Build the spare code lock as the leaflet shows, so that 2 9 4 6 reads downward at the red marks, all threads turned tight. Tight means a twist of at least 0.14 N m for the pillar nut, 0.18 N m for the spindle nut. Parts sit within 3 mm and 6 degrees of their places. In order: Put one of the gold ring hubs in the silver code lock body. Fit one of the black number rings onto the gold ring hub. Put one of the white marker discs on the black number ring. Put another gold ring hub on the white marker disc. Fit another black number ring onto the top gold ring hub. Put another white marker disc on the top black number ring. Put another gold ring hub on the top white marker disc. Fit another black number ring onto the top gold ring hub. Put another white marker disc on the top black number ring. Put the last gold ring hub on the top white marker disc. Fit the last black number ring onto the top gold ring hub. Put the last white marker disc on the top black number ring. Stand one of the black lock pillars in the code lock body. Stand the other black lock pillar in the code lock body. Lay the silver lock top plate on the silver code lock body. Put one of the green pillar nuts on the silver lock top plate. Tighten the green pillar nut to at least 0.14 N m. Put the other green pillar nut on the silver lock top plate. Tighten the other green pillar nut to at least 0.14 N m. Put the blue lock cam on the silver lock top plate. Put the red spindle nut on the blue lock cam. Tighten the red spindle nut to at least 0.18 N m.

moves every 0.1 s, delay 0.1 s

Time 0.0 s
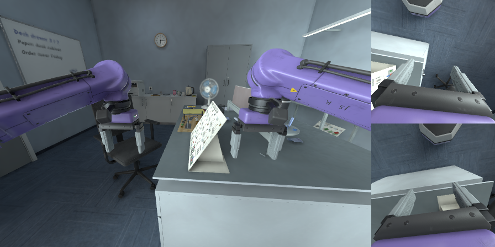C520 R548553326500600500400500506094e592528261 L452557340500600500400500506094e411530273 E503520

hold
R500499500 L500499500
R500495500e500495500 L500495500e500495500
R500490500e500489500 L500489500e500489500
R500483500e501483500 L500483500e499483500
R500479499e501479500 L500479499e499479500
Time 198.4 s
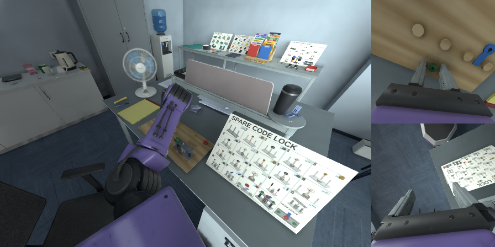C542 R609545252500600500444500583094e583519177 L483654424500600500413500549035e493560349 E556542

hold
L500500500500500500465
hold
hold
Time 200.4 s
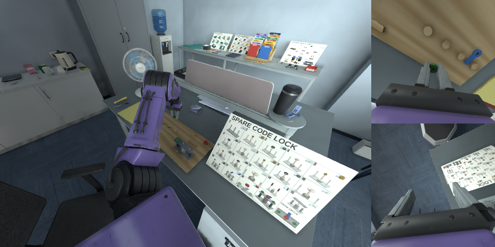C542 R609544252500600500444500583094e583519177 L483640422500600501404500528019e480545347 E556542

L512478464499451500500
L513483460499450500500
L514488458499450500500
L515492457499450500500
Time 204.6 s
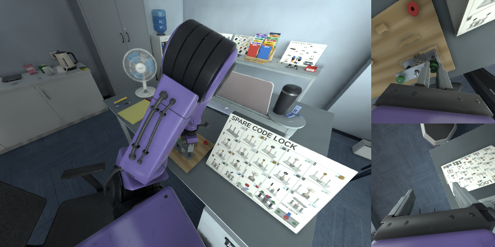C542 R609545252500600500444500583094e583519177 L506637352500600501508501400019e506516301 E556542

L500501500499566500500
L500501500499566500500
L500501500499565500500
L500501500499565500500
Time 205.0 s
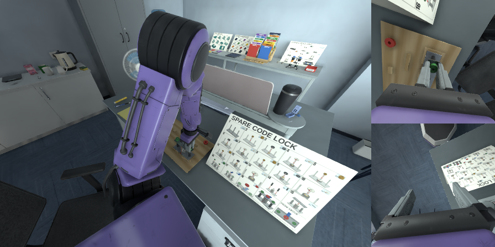C542 R609545252500600500444500583094e583519177 L506638353500600501424500435019e494513307 E556542

L500500500499565500500
L500500500499566500500
L500500500499565500500
L500500500499565500500
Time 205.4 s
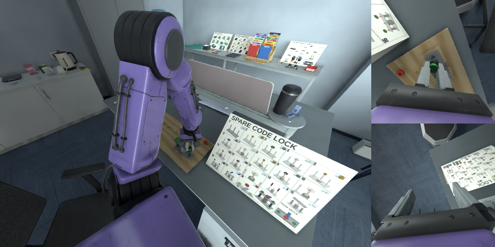C542 R609545252500600500444500583094e583519177 L506638353500600500401500512019e484512312 E556542

L500500499500565500500
L500500499499565500500
L500500499499565500500
L500500499499565500500
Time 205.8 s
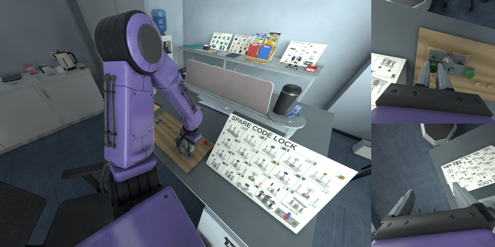C542 R609545252500600500444500583094e583519177 L507638352500600500434500575019e477513316 E556542

L500500499500565500500
L500500499500565500500e481506509
L500500499499565500500e492503504
L500500499499564500500e500500500
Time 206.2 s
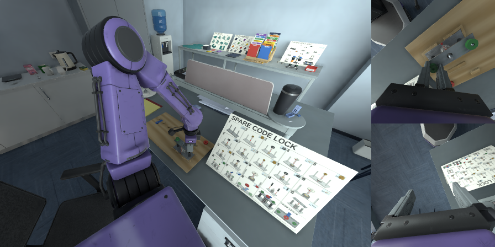C542 R609544252500600500444500583094e584519177 L507638352500600500511500599019e467516321 E556542

L500500499500565500500e501500499
L500500499500565500500e501500500
L500500499500565500500e501500500
L500500500500565500500e501500500
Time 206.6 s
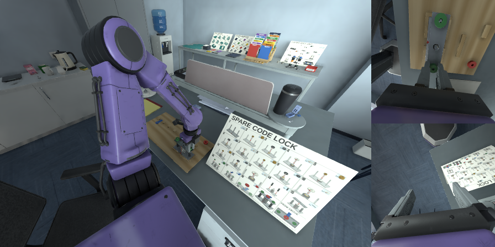C542 R609544252500600500444500583094e583519177 L507638352500600500581500559019e466516321 E556542

L500500500500565500500e501500499
L500500500500565500500e501500499
L500500500500565500500e501499499
L500500500500566500500e500499500
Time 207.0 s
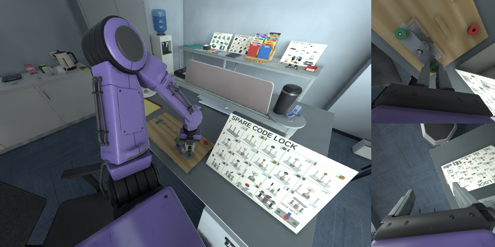C542 R609544252500600500444500583094e583519177 L507637352500600500598500481019e467515321 E556542

L500500500500562500500e500500500
L500500500500542500500
L500500500500520500500e500500500
hold
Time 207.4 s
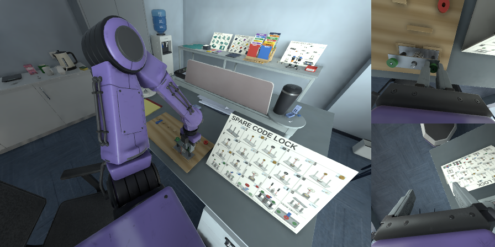C542 R609544252500600500444500583094e583519177 L506638352500600500564500423019e466516321 E556542

hold
hold
L500500500500500500510
L500500500500500500509
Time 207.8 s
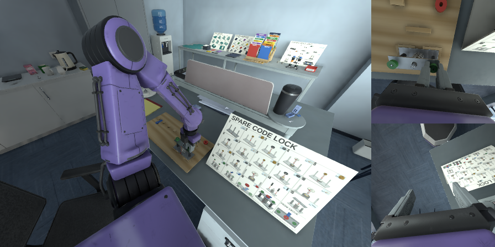C542 R609544252500600500444500583094e583519177 L506638352500600500563500423019e467515321 E556542

hold
hold
L500500499500497500500
L500500499500479500500
L500500500500458500500
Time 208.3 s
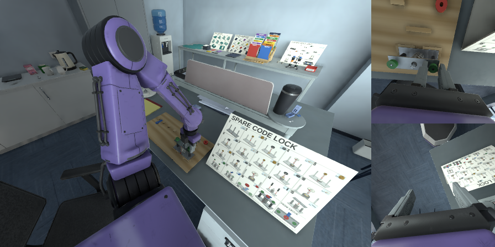C542 R609544252500600500444500583094e583519177 L507638352500600500569500428028e468515320 E556542

L500499500500443500500
L500499500500439500500e530493485
L500500500500438500500
L500500500500438500500
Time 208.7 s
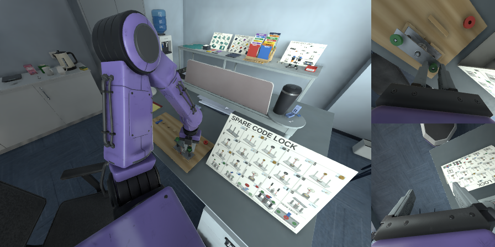C542 R609545252500600500444500583094e583519177 L506638352500600500599500484028e475513317 E556542

L500500500500439500500
L500500500500439500500e527499486
L500500500500439500500
L500500500500439500500
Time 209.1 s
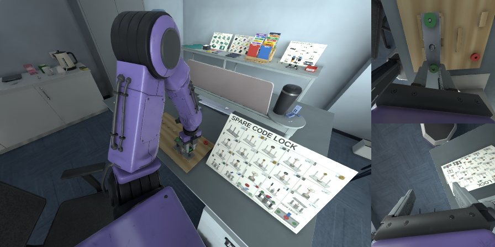C542 R609545252500600500444500583094e583519177 L506638352500600500581500559028e485512312 E556542

L500500500500439500500
L500500500500439500500e526504486
L500500500500439500500
L500499500500439500500
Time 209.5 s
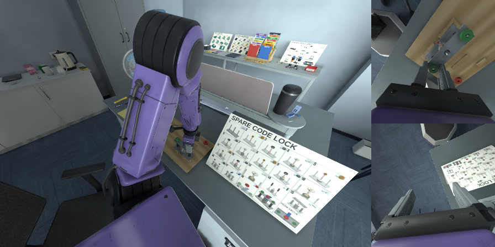C542 R609544252500600500444500583094e583519177 L506638352500600500515500599028e495513307 E556542

L500500500500439500500e525507487
L500500500500439500500
L500500500500439500500
L500500500500439500500e522510488
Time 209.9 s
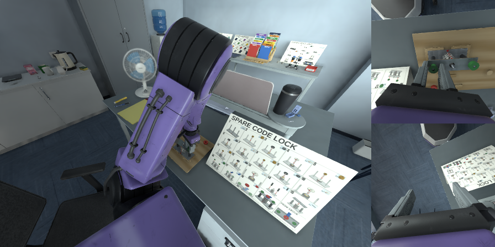C542 R609545252500600500444500583094e583519177 L507638352500600500434500575028e506516301 E556542

L499500500500439499500
L500500500500439499500e520511489
L500500500500438500500e512507494
L500500500500438500500e505503497
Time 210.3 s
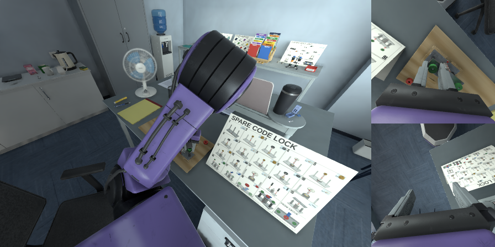C542 R609544252500600500444500583094e583519177 L506638352500600500401500516028e512519298 E556542

L500500500500439500500
L499500500500439499500e500500500
L500500500500439500500e498499502
L500500500500438500500
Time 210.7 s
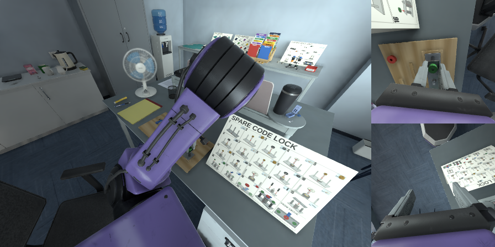C542 R609544252500600500444500583094e583519177 L506638352500600500419500442028e514520296 E556542

L500500500500438500500e500500500
L500499500500442500500
L501499500500460500500e499499500
L500500500500481500500
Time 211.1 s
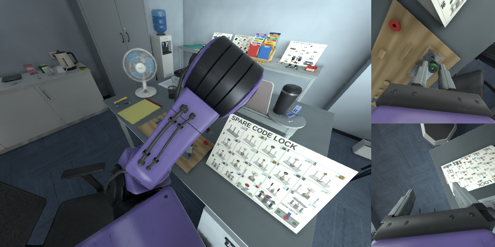C542 R609544252500600500444500583094e583519177 L506638352500600500481500402028e514520296 E556542

L500500500
hold
hold
L500500500500500500472
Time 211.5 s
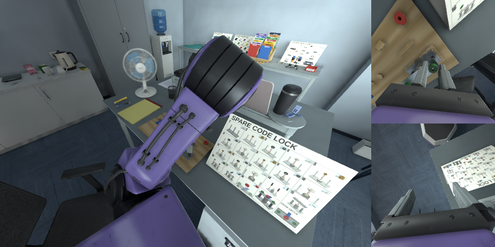C542 R609544252500600500444500583094e583519177 L507638352500600500490500401028e514520296 E556542

hold
hold
hold
L500500500500512500500
L500500500500533500500
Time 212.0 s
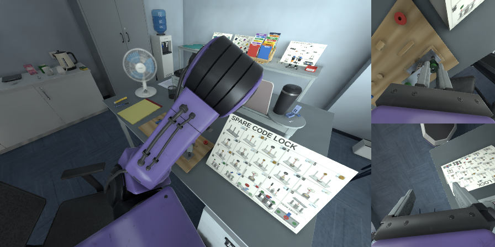C542 R609545252500600500444500583094e583519177 L507638352500600500490500400019e514520296 E556542

L500500500500551500500
L500500500500560499500
L500500500500561499500
L500500499500562500500
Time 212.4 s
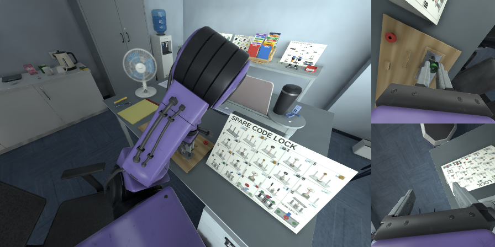C542 R609545252500600500444500583094e583519177 L506638352500600500441500419019e509517299 E556542

L500500499500561500500
L500500499499561500500
L500500499499561500500
L500500499499562500500
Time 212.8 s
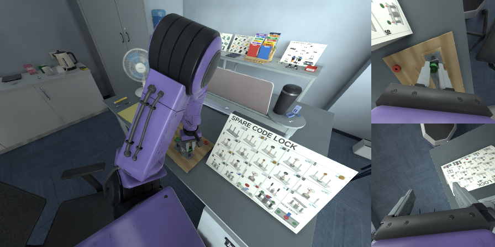C542 R609545252500600500444500583094e583519177 L507638352500600501401500484019e500514304 E556542

L500500499499562500500
L500500499499562500500
L500500499499561500500
L500500499500561500500
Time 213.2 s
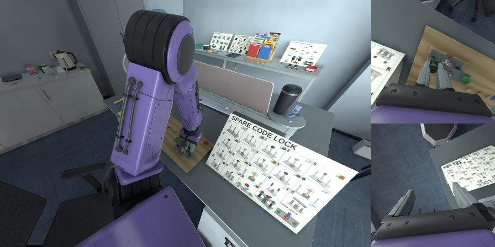C542 R609545252500600500444500583094e583519177 L507638352500600500419500559019e490512309 E556542

L500500499500561500500
L500500499499562500500
L500500499499562500500
L500499499500561500500e474504513
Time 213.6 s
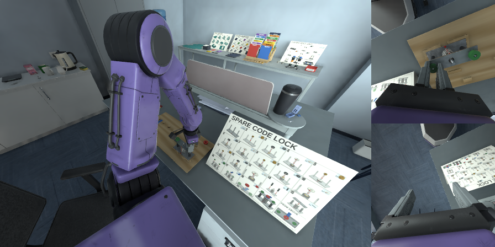C542 R609545252500600500444500583094e583519177 L507638352500600500485500599019e481512314 E556542

L500499499500561500500
L500499500500561500500
L500499500499562500500e474508513
L500499500499561500500e484506508
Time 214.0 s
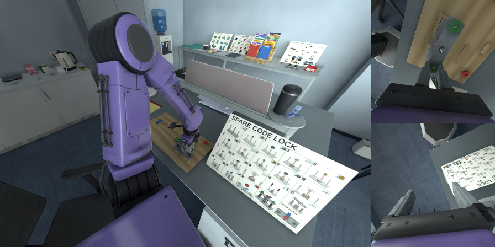C542 R609545252500600500444500583094e583519177 L507638352500600501559500581019e471514319 E556542

L500499500500561500500e493503503
L500500499500561500500e498500500
L500499499500562500500e500500500
L500499499500562500500e500500499
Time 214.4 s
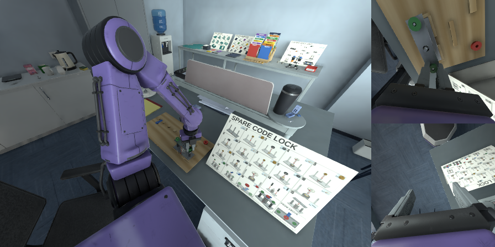C542 R609545252500600500444500583094e583519177 L507638352500600500599500516019e467516321 E556542

L500499500500562500500e500500500
L500499500500562500500e500500500
L500499500500550500500e500500500
L500499500500529500500
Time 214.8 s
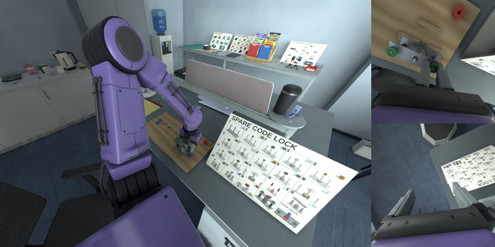C542 R609545252500600500444500583094e583519177 L507638352500600500581500441019e467516321 E556542

hold
hold
hold
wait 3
L500498499
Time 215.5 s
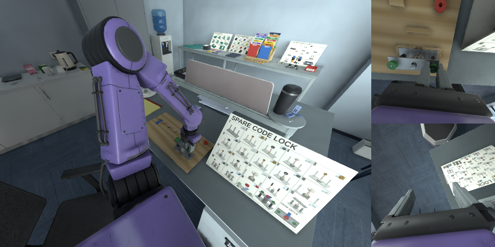C542 R609544252500600500444500583094e583519177 L507638352500600500563500423019e466516321 E556542

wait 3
L500498500500500500510
L500498500500500500509
L499499500500496500500
L499500500500478500500e515495493
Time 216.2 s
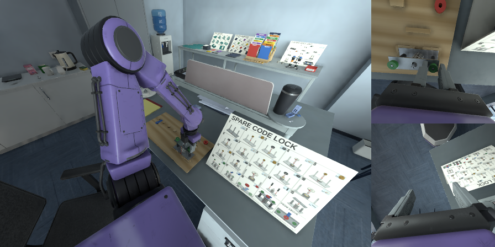C542 R609544252500600500444500583094e583519177 L507637352500600500563500423028e466516321 E556542

L500501500500458500500
L500500500500444501500
L500500499500439500500
L500499500500438500500
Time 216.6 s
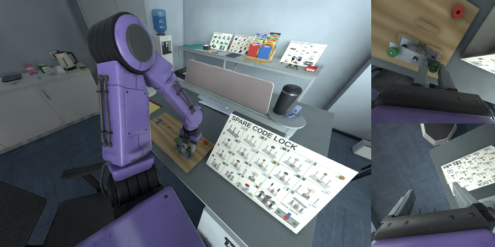C542 R609545252500600500444500583094e583519177 L507638352500600500590500456028e473514318 E556542

L500500500500438500500
L500500500500439500500e529498485
L500500500500439500500
L500500500500439500500
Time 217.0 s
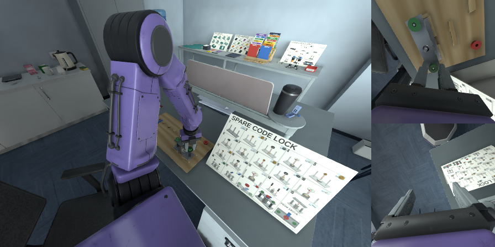C542 R609545252500600500444500583094e584519177 L507637352500600500591500542028e486512311 E556542

L500500500500439500500
L500500500500439500500e527503486
L500500500500439500500
L500500500499439500500
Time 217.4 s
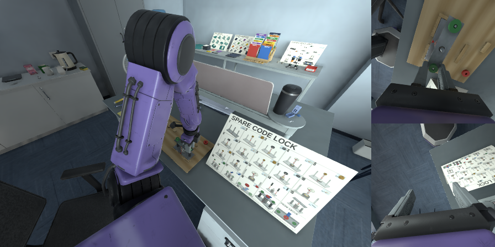C542 R609545252500600500444500583094e583519177 L507637352500600500544500590028e493513308 E556542

L500500500499439500500e525507487
L500499500500439500500
L500500500500439500500
L500500499500439500500
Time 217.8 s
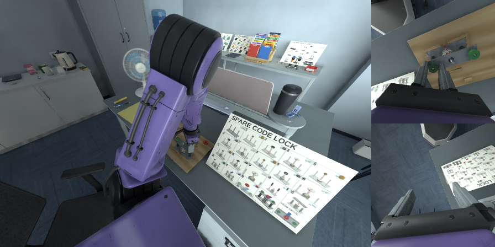C542 R609544252500600500444500583094e583519177 L507637352500600500467500594028e502515303 E556542

L499500500500439500500e523510489
L499500500500439500500
L500500500500439500500
L500500500500438500500e511506494
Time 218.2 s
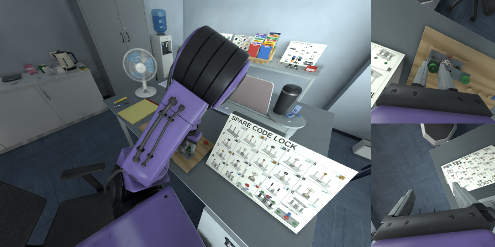C542 R609545252500600500444500583094e583519177 L506637352500600500406500535028e512519297 E556542

L500500500500438500500e504503497
L500500500500439500500e500500500
L500500500500439500500e499499500
L500499500500439500500e499499500
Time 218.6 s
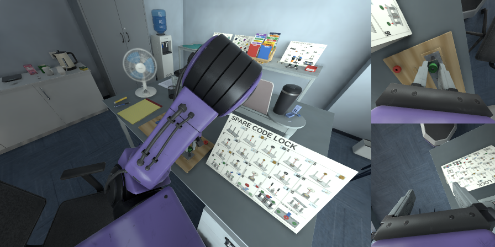C542 R609544252500600500444500583094e583519177 L507637352500600500405500467028e513520297 E556542

L500500500500438500500e500500500
L500500500500438500500e500500500
L500500500500442500500e501500500
L500500500500460500500e498498501
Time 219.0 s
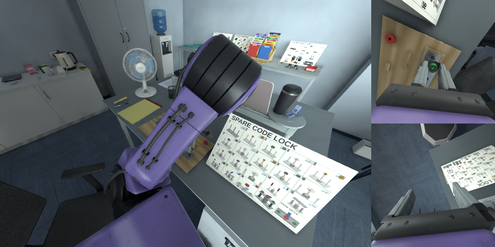C542 R609544252500600500444500583094e583519177 L507637352500600500456500410028e513520297 E556542

hold
hold
hold
hold
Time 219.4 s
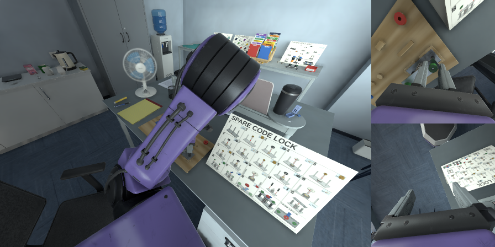C542 R609544252500600500444500583094e583519177 L507637352500600500490500401028e513520297 E556542

L500500500500500500472
hold
hold
hold
L500500500501512500500
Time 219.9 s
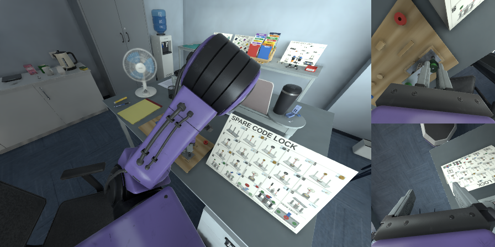C542 R609544252500600500444500583094e583519177 L507637352500600500490499401019e513520297 E556542

L499500500500532500500
L499500500500551499500
L499500500500559499500
L500500500500562499500
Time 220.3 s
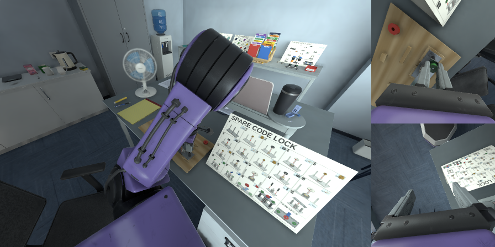C542 R609545252500600500444500583094e583519178 L506637352500600500458500409019e510518299 E556542

L500500500500562500500
L500500500500562500500
L500500500500561500500
L500500500499561500500
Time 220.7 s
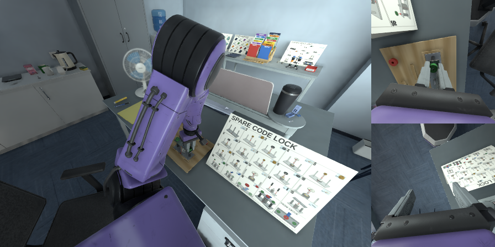C542 R609544252500600500444500583094e583519177 L507637352500600500406500466019e501514303 E556542

L500500500499561500500
L500500500499561500500
L500500500499561500500
L500500500499562500500
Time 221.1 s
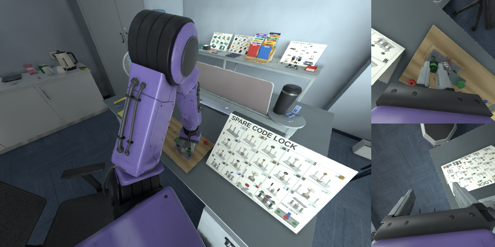C542 R609544252500600500444500583094e583519177 L507637352500600500409500542019e492512308 E556542

L500500500500562500500
L500500500500561499500
L500500500499561499500
L500500500499561500500
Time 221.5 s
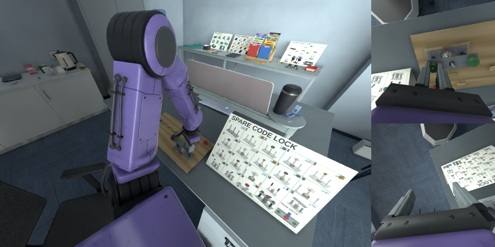C542 R609544252500600500444500583094e583519177 L507637352500600500466500594019e482512313 E556542

L500500500500561500500
L500500500500561499500
L500500500499561499500e471508514
L500500500499561500500e480506510
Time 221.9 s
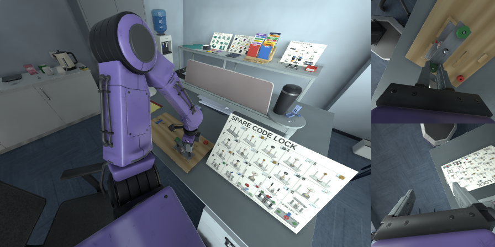C542 R609544252500600500444500583094e583519177 L507638352500600500542500591019e472514319 E556542

L500500500500561500500e491503504
L500500500500562500500e497501501
L500500500500562500500e500500500
L500500500500562500500e501499500
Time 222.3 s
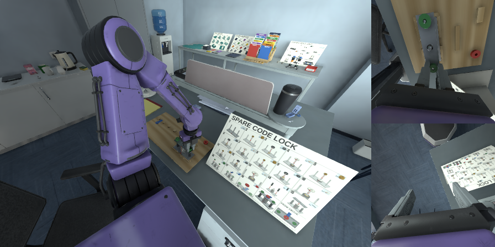C542 R609544252500600500444500583094e583519177 L507637352500600500594500534019e467516321 E556542

L500500500500561500500e501499500
L500500500500561500500e501500499
L500500500500561500500e500500499
L500500500500550500500e500500500
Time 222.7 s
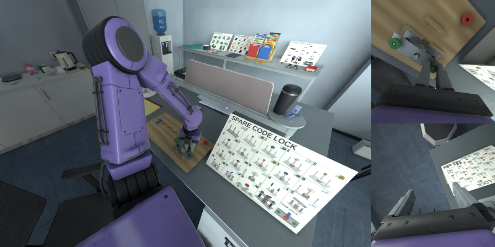C542 R609545252500600500444500583094e583519177 L507638352500600500591500458019e467516321 E556542

L500500500500530500500
hold
hold
hold
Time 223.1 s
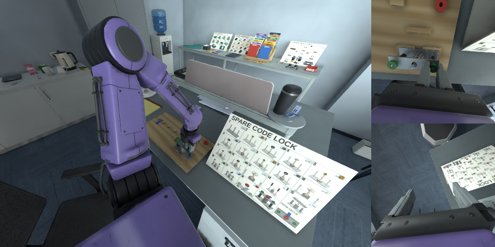C542 R609544252500600500444500583094e583519177 L507638352500600500563500422019e466516321 E556542

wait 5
L500501500500500500510
L500501500500500500509
hold
hold
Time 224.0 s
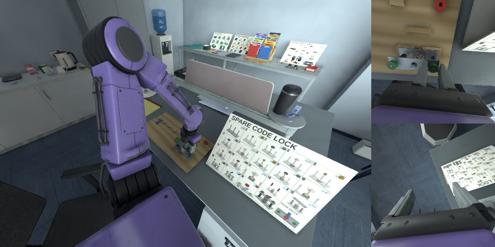C542 R609545252500600500444500583094e583519177 L507638352500600500563500422028e467516322 E556542

L500499500500488500500
L500499500500467500500
L500500500500449500500
L500500500500440500500e531492484
